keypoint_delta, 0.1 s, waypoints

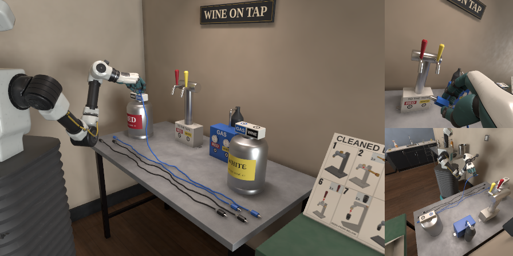R -263 272 1388, 34 84 42, 91 -41 7, 10, tips 15 35 124, 24 61 126, 6 58 125, -10 43 56, -22 42 51. Base. Camera 1363, 0 32 95, 100 -1 0

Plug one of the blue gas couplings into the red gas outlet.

R517500452527492496509498491t502515495i498491497m500495498r500500500l501499501 B500500500
